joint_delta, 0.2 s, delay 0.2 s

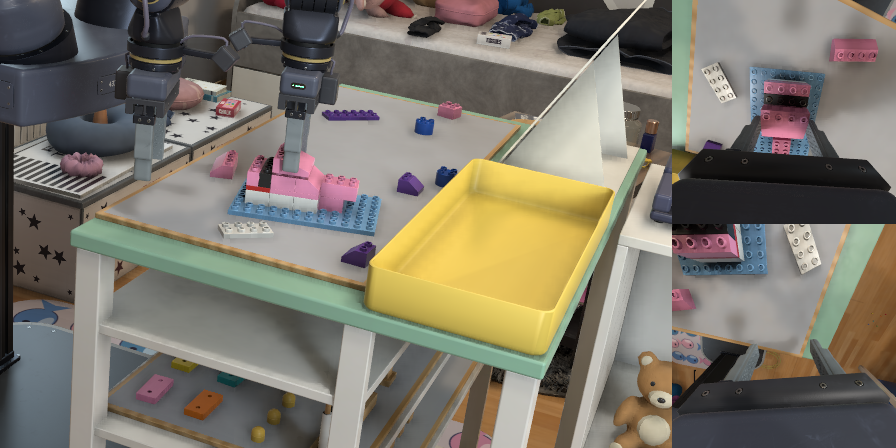R joints -10 30 -26 126 -20 23 -14, 351 -286 75, 0 0 -100, 33 -94 0, 74. L joints -18 77 36 65 -56 69 -99, 494 -156 81, 0 0 -100, -26 96 0, 63. Torso joints 534. Base. Camera 1007 -1461 545, -30 88 -37, 92 36 12

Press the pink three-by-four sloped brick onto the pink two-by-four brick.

R501501501497501502499500 L505519488503491476503490 B500500500
